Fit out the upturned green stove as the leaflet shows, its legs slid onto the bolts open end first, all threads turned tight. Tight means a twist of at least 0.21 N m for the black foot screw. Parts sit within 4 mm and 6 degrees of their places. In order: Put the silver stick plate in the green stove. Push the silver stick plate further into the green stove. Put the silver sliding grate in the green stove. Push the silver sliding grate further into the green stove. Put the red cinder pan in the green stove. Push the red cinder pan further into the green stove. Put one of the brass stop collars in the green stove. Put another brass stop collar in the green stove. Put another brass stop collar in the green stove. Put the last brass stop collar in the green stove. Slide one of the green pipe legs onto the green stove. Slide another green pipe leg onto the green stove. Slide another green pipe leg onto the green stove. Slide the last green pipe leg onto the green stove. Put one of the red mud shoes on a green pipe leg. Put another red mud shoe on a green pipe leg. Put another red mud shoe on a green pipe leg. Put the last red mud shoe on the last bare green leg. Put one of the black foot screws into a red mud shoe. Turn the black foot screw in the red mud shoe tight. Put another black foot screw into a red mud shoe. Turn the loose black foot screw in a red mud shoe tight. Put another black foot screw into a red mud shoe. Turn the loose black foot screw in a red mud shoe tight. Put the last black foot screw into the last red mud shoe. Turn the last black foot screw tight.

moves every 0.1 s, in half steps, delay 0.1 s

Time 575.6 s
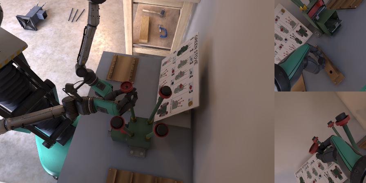C561 R500638325577502564563481425000t515538625i524550625m506554626r490540566l478539559e371629285 L463712354500600501409500542020t515470624i525435625m507434624r490460559l479460554e463598414

Rt500508497i499496498m500497498
Rt503523490i496488495m499491494r500500498l501500498
Rt505535480i494481491m499485490r500500497 Lt505462481i496520492r499499498l500499499
Rt506536478i493478489m499484490l501501497
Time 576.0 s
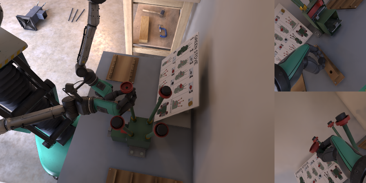C561 R500638325577502564563481425000t515543623i523550625m505549622r490540564l479539558e371629285 L463712354500600501409500542020t515470624i525435625m508434624r490459557l479460552e463598414

Ri493477488r500500497
Rt505532480i493476487m500490493r500500497l501500498 Lt505463482r500498499l500499499
Rt504531481i492475486m500493495r500500497l500500498
Rt504531482r500500497l500500498
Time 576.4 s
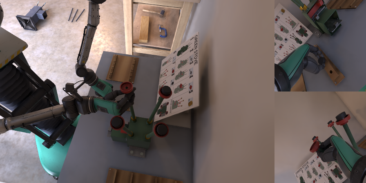C561 R500638326577502564563481425000t516546622i524550625m505542619r490540561l479540555e371629285 L463712354500600500409500542020t516470624i525435625m508434624r490457556l478458551e463598414

Rl500500498
Rr500501497l500501498 L500496498
R496500494 L500480498
R494500492 L502460500500498502500
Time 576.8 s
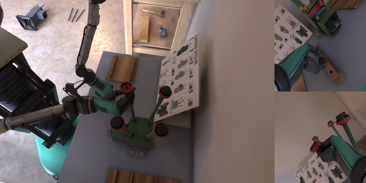C561 R500638326577502564563481425000t516545622i524550625m505542619r490541558l479541553e371629285 L463710354500600501409500542020t516470624i525435625m508434624r490457556l478458551e463597415

R492500490r499501498l500501498 L506436498498490506500e511458528
R490500488 L514414492496482510500e511446534
L526398485493466520500e507436542
Rr500502499 L536390483489452528500e503432544
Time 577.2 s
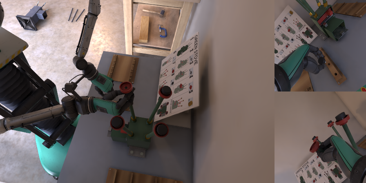C561 R499638326577502564563481425000t516545622i524550625m505542619r490542556l478542551e370629285 L467693353492600496404493527020t516470624i525435625m508434624r490457556l478458551e465586422

Ri492475486 L539384481489446532500
Rr500501500 L541382479489444532500
Rt504531482 L541380479491446528500
L539378479495450522500t506463482m498519492
